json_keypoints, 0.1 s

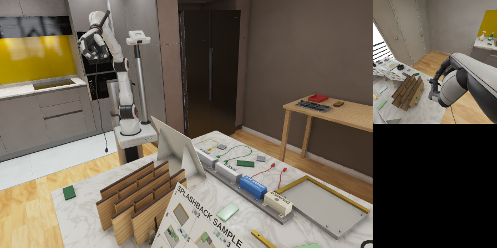R 533 -163 655, 56 26 -79, 44 -90 1, 0, tips 24 51 154, 26 80 157, 9 64 89, -15 61 80, -32 59 72. Base. Camera 1789 -249 795, -84 36 -40, 41 91 -4
{"arm": {"points": [466.5, -194.4, 749.0, 529.1, -153.7, 654.5, 537.9, -171.8, 654.7], "thumb": [24.0, 50.7, 153.9], "index": [25.8, 80.2, 156.6], "middle": [9.3, 64.0, 89.3], "ring": [-14.6, 60.6, 79.7], "little": [-31.5, 59.2, 72.3]}, "base": [0.0, 0.0, 0.000]}

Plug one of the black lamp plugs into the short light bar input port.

{"arm": {"points": [431.7, -187.6, 762.4, 491.3, -141.4, 668.5, 501.4, -158.6, 668.6], "thumb": [28.2, 71.9, 142.7], "index": [30.3, 60.0, 144.0], "middle": [9.3, 64.1, 89.4], "ring": [-14.9, 61.0, 79.6], "little": [-30.5, 59.3, 72.7]}, "base": [-0.2, 0.0, 0.000]}
